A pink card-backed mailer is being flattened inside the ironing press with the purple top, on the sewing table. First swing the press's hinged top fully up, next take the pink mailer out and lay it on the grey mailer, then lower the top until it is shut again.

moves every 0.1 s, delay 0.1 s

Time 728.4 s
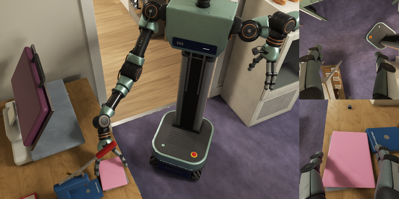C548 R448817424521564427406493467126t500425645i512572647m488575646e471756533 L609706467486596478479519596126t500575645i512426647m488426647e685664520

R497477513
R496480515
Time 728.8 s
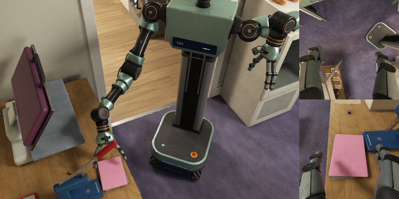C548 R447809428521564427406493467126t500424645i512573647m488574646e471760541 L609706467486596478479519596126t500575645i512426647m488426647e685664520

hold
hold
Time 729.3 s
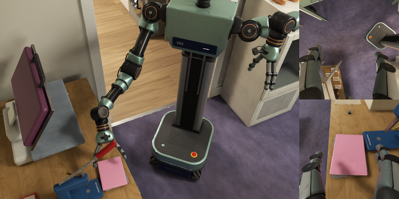C548 R446808429521564427406493467126t500424645i512574647m488574647e470761542 L609706467486596478479519596126t500575645i512426647m488426647e685664520

hold
hold
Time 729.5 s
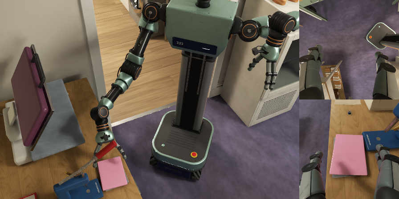C548 R446808429521564427406493467126t500424645i512574647m488574647e470761542 L609706467486596478479519596126t500575645i512426647m488426647e685664520

hold
R490485508501500504500t500509500i500492500m500492500
R480471516503500508500t500513500i500488500m500488500
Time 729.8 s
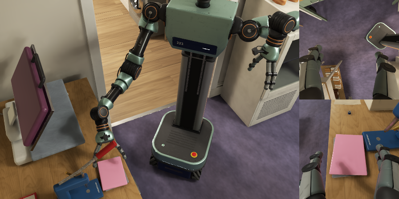C548 R446808429521564427406493467126t500424645i512574647m488574647e470761542 L609706467486596478479519596126t500575645i512426647m488426647e685664520

R473460522505501511500t500512500i500489500m500489500
R472457524505501512500t500509500i500489500m500489500
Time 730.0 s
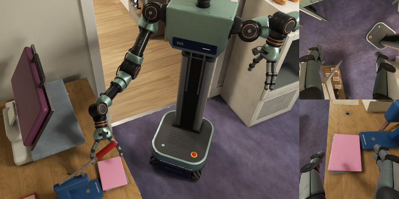C548 R442803432518567428407488466116t500433646i512566647m488566647e468761545 L609706466486597478479519596126t500575645i512426647m488426647e685664520

R472456525505502513500t500506500i500489500m500489500
R473455526506503514500t500506500i500489500m500489500
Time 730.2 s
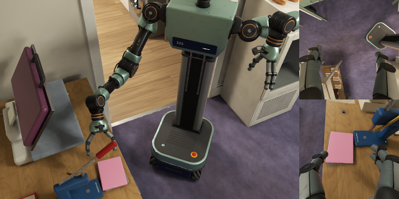C548 R436794437511571430408482467104t500439646i512560647m488560647e465761548 L609706467486596478479519596126t500575645i512426647m488426647e685664520

R474454526506503514500t500506500i500489500m500489500
R475455525506503513500t500507500i500489500m500489500
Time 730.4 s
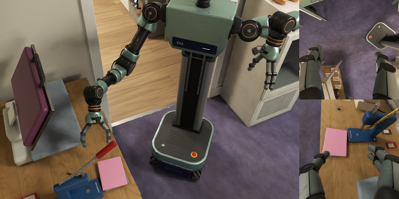C548 R430785442502574433409473468093t500443646i512552647m488553647e461760552 L609706467486596478479519596126t500575645i512426647m488426647e685664520

R475455526506504513500t500507500i500489500m500489500
R476456527505504514500t500508500i500488500m500489500
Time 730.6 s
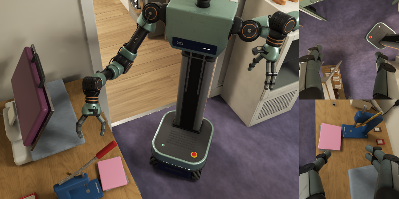C548 R424775448493577437411466468082t500447646i512546647m488546647e457758554 L609706467486596478479519596126t500575645i512426647m488426647e685664520

R476455528505504514500t500509500i500488500m500488500
R477455529506505514500t500509500i500488500m500488500
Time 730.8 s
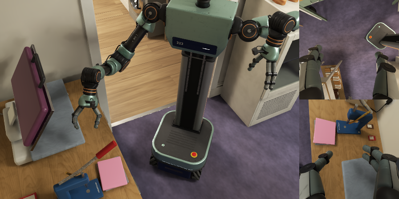C548 R419766453483578440414458470071t500451646i512539647m488540647e453756555 L609706467486596478479519596126t500575645i512426647m488426647e685664520

R477456529506506514500t500509500i500495500m500495500
R476457529506506514500t500511500i500495500m500494500
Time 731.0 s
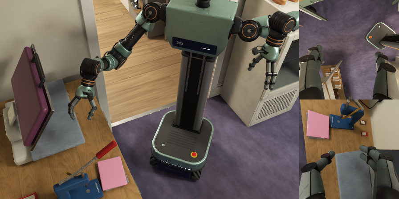C548 R414757459473578444418451470058t500457646i512532647m488533647e449753557 L609706467486596478479519596126t500575645i512426647m488426647e685664520

R476457530506506514500t500512500
R476458530506506513500t500502499i500496499m500496499
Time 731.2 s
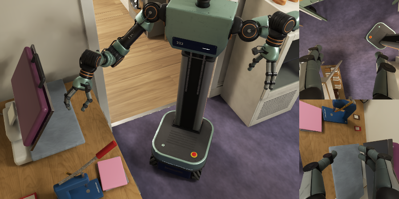C548 R408748465463577449422444472050t500463646i512530647m488530647e445749558 L609706467486596478479519596126t500575645i512426647m488426647e685664520

R474459531506506513500t500509498i500491498m500491498
R472461531506507513500t500503499i500498499m500498499
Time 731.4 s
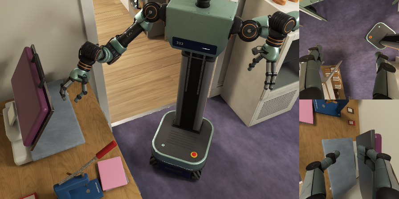C548 R403739472453575454427438472042t500468646i512527647m488527647e441745559 L609706467486596478479519596126t500575645i512426647m488426647e685664520

R470465532507508513500t500510498i500495499m500494499
R466467533508509512500t500500501i500504501m500504501
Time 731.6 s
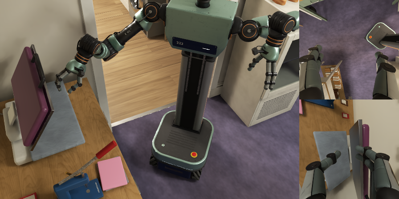C548 R397731478445573459431432473034t500472645i512523646m488523646e437741561 L609706467486596478479519596126t500575645i512426647m488426647e685664520

R463475533510510509500
R461481532511510507500
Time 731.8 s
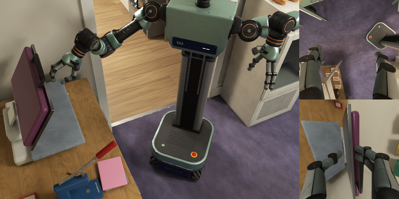C548 R390724485436569467436428473030t500475644i512523646m488523646e434737562 L609706467486596478479519596126t500575645i512426647m488426647e685664520

R465495524510509503500
R471507515508508500500
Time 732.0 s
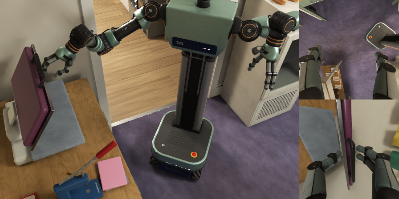C548 R381720492430568477438427472036t500472645i512526646m488526647e432733563 L609706467486596478479519596126t500575645i512426647m488426647e685664520

R477514506
R484514500
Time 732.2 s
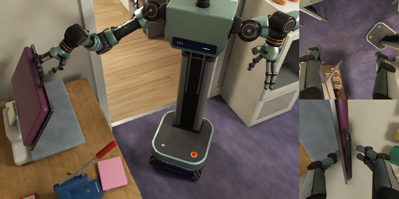C548 R375721496430570486436429471037t500472645i512526647m488527647e431733562 L609706467486596478479519596126t500575645i512426647m488426647e685664520

R491508500
hold
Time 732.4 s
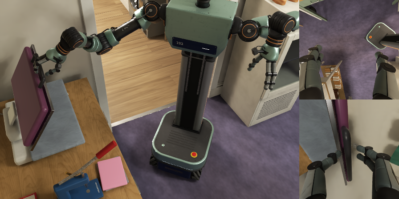C548 R371724495430570487435429471037t500472645i512526647m488527647e431733562 L609706467486596478479519596126t500575645i512426647m488426647e685664520

hold
R501499501
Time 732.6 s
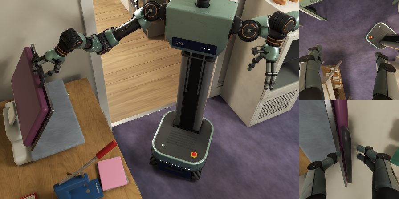C548 R370725495429570487435429471037t500472645i512526647m488527647e431733562 L609706467486596478479519596126t500575645i512426647m488426647e685664520

Rt500504500i500496500m500496500
R500501501t500512500i500488500m500488500
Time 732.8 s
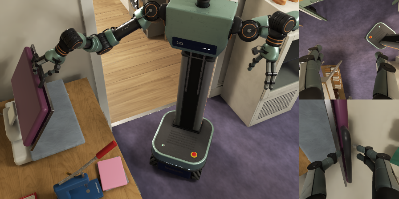C548 R370725495429570487436429471037t500472645i512526647m488527647e431733562 L609706467486596478479519596126t500575645i512426647m488426647e685664520

R499502501t500512500i500488500m500488500
R499503501t500511500i500489500m500488500
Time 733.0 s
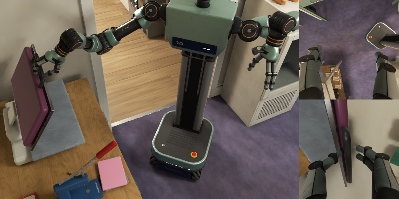C548 R370725495429570487436429471029t500476646i512522647m488523647e431733563 L609706467486596478479519596126t500575645i512426647m488426647e685664520

R499502501t500505498i500496498m500496498
R499501501t500510495i500494497m500494497
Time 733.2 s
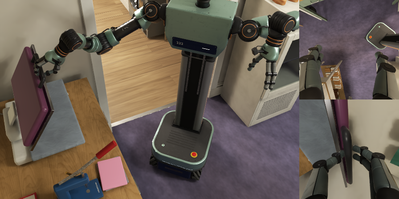C548 R369726495429570487436429471014t500483646i512515647m488515647e431733563 L609706467486596478479519596126t500575645i512426647m488426647e685664520

R500501501t500515492i500490495m500490495
R506504503t500516492i500490495m500489495
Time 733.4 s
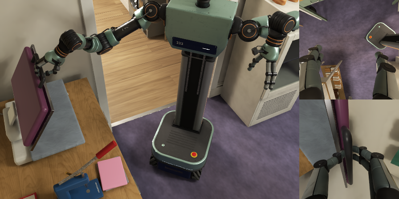C548 R369727495429570487436429471010t500486644i512512645m488513645e431733563 L609706467486596478479519596126t500575645i512426647m488426647e685664520

R513509506499500501500m500489495
R522516510499500502500t500513495i500489496m500485494
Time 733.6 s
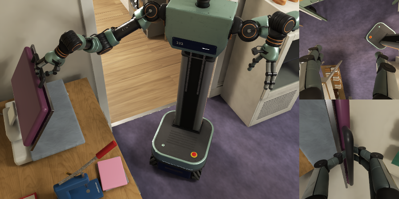C548 R369728496429569487436429471004t500490642i512510644m488513645e431734564 L609706467486597478479519596126t500575645i512426647m488426647e685664520

R529522514499500502500t500509496m500484493
R533528515499500502500t500508497i500489496m500484494
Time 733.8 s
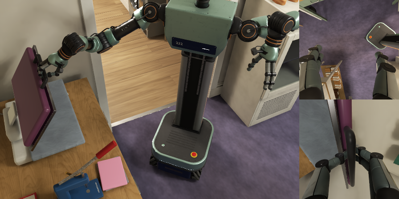C548 R372732497428568487437428472000t500494641i512509643m488512645e431735569 L608706466486597478479519596126t500575645i512426647m488426647e685664520

R535534515499500503500t500509496i500489496m500484494
R533537515498500503500i500490496
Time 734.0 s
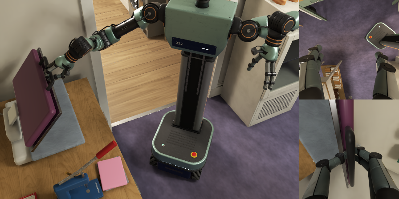C548 R378738500427567486438427472000t500494642i512507643m488511645e432736577 L608706467486597478479519596126t500575645i512426647m488426647e685664520

R532539514498500503500t500510496m500486494
R529541513498500502500t500508497i500493497m500488495
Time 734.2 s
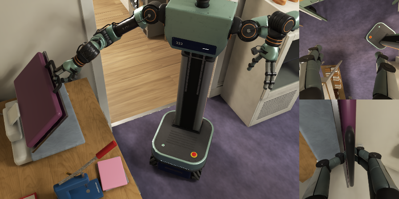C548 R384746502425565486440425473000t500493642i512506643m488509645e433738584 L608706467486597478479519596126t500575645i512426647m488426647e685664520

R527544512499500502500t500506498i500495498m500490496
R525545511499500503500t500503499i500496499m500493498
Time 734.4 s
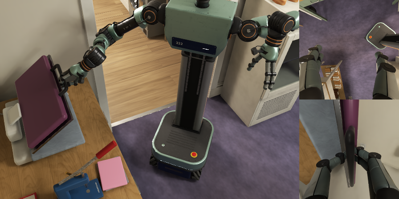C548 R389755504424563485441423474000t500494643i512506643m488509645e436741590 L608706467486597478479519596126t500575645i512426647m488426647e685664520

R522546509498500503500t500501500i500498499m500495498
R518546508498500502500t500499501i500499500m500496499
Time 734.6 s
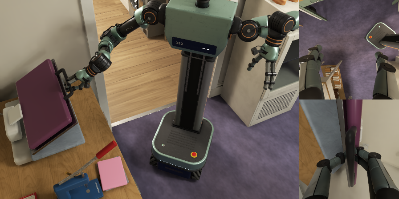C548 R393765506423561485443422474000t500493643i512506644m488510645e442747593 L609706467486597478479519596126t500575645i512426647m488426647e685664520

R515547507499500502500t500497501i500501500m500498499
R512550505499500503500m500499499 L502500501
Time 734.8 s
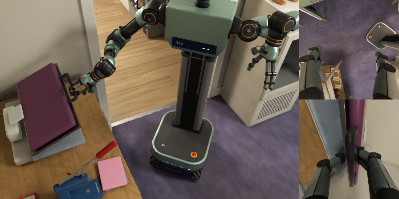C548 R396774508422560484445421475000t500492644i512507644m488510646e449754595 L609706467486597478479519596126t500575645i512426647m488426647e685664520

R509550504499500503500t500497500i500501500m500499499
R506546503499500502500t500499500i500502501m500499500
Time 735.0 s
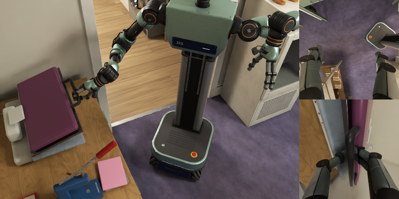C548 R398785509420558483446419476002t500490645i512508645m488512646e458760596 L609706467486596478479519596126t500575645i512426647m488426647e685664520

R503538502t500498501i500502502
R501530501i500502502m500498500
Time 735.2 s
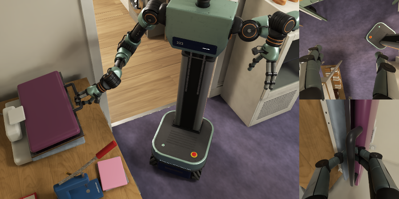C548 R399794509419557483448418476005t500489644i512510645m488513646e465764596 L609706467486596478479519596126t500575645i512426647m488426647e685664520

R500516500t500506498
R502507501t500508498
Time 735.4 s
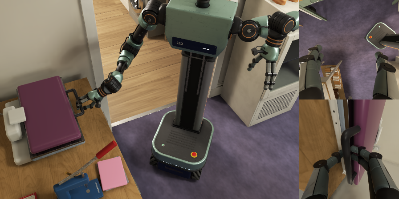C548 R399802509419557483448418476012t500482647i512511647m488511646e469766595 L609706467486597478479519596126t500575645i512426647m488426647e685664520

Rt500505498i500499499
Rt500502499
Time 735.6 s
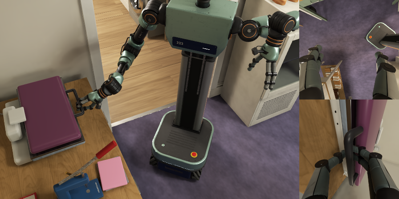C548 R399803509419556483448418477008t500487646i512512647m488513647e470767595 L609706467486596478479519596126t500575645i512426647m488426647e684663520

R500501501
Rt500495500i500504500m500501499
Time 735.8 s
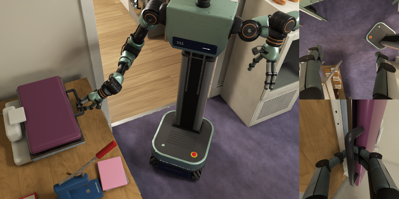C548 R400804509419556483448418476006t500489645i512511647m488514647e470767595 L609706467486596478479519596126t500575645i512426647m488426647e684663520

R501497502t500486500i500513500m500510498
R502494502t500479500i500520500m500516498
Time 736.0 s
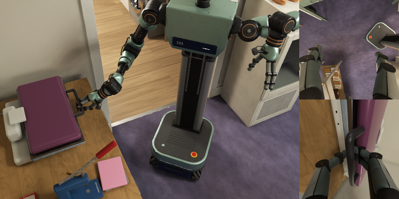C548 R399804509419557483448418476007t500488645i512512646m488514647e470767595 L609706467486597478479519596126t500575645i512426647m488426647e684664520

R502494501t500477500i500522500m500525498
R502496501i500516500m500518500
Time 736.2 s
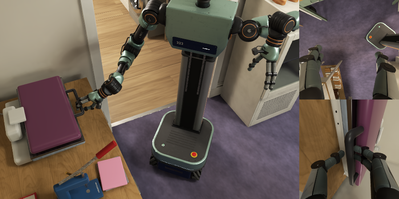C548 R400803509419557483448418476028t500476645i512522647m488521646e469767595 L609706467486596478479519596126t500575645i512426647m488426647e685664520

R506495502m500510501
R511491503i500504500
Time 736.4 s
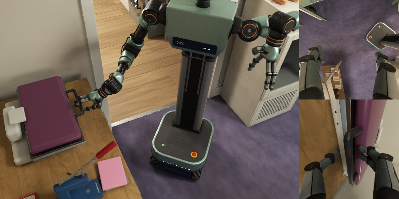C548 R400802509419557483448418476054t500464645i512534647m488536645e469767595 L609706467486596478479519596126t500575645i512426647m488426647e685664520

R518484505
R524478507
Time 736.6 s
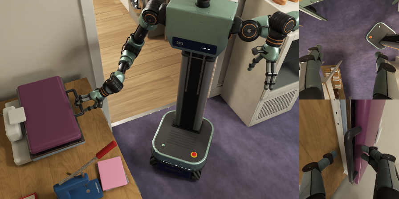C548 R402801510419557483448418476059t500461645i512537647m488539646e470767596 L609706467486596478479519596126t500575645i512426647m488426647e685664520

R531471508
R533465508
